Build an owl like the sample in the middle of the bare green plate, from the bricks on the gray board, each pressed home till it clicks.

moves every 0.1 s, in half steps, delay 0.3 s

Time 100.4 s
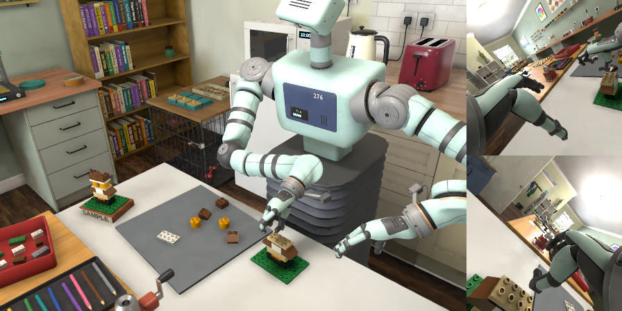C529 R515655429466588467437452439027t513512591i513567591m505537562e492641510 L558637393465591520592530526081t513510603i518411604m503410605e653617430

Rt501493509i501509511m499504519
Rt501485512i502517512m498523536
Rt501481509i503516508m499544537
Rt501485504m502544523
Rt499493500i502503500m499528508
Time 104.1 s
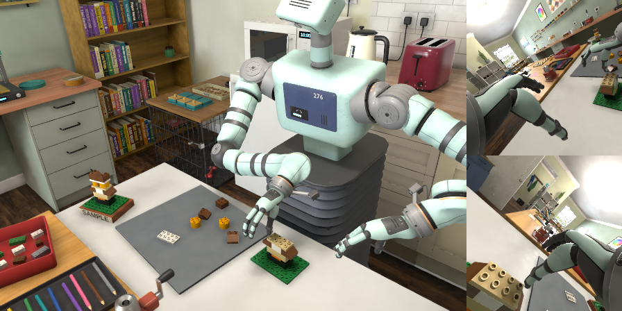C529 R510658434471590469432458440065t513499604i518575606m503579605e486645517 L558637393465591520592530526081t513510603i518411604m503410605e653617430

R433514561502510480500t500512500i500489499m500493499e458510570
R433514561502510480500t500501500i500499500m500499500e457502572
R430514562501510482500t500515498i500493499m500496499e459498576
R430514562499510481500t500497499i500506500m500503500e460494578
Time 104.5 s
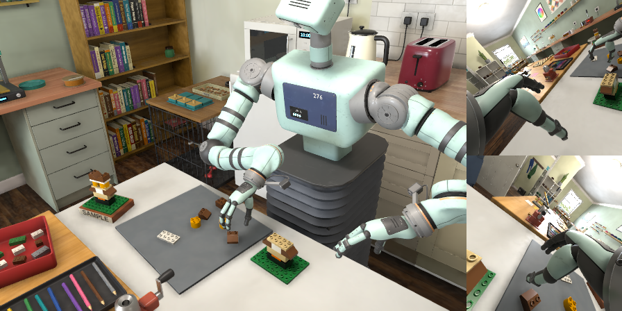C529 R493662449485595472422471444053t513505605i518571606m503571605e475649532 L558637393465591520592530526081t513510603i518411604m503410605e653617430

R432516563500512479500e464488580
R433520561500512479500e467482582
R438520557498510483500e472480578
R447520548497510485500e481484565
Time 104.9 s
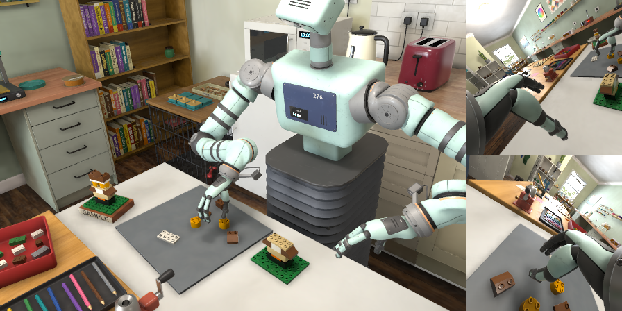C529 R478666462497596473415484450039t513514604i518565605m503567605e466649549 L558637393465591520592530526081t513510603i518411604m503410605e653617430

R462518534498508487500e490488545
R480514519500506491500
R492510509
hold
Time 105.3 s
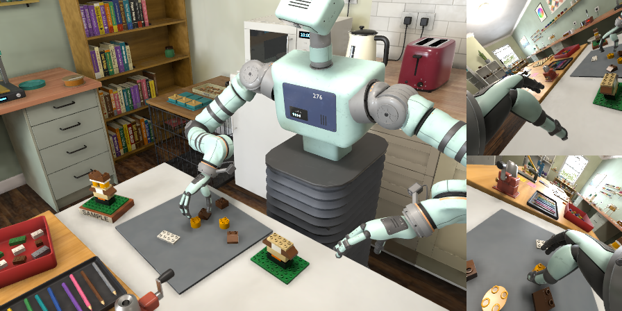C529 R466670473508596472410495456050t513508604i518570605m503570605e460645567 L558637393465591520592530526081t513510603i518411604m503410605e653617430

hold
hold
R501498503498500499500
Rt500504500i500497500m500498500
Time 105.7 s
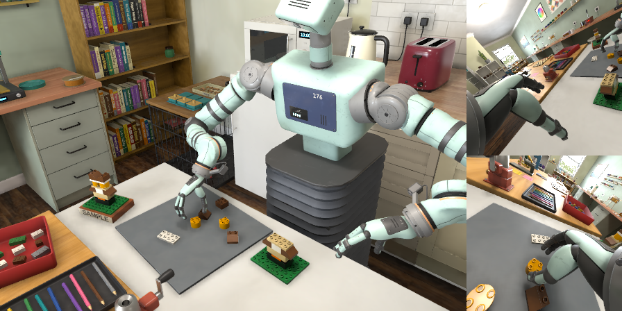C529 R462673476512595472409500459050t513508604i518570605m503570605e459644570 L558637393465591520592530526081t513510603i518411604m503410605e653617430

R499516502t500506500i500495500m500495500
R498534503t500506500i500495500
R500532504t500505500i500495500m500495500
R501522503t500504500i500495500m500495500
R501510503t500504500i500495500m500495500
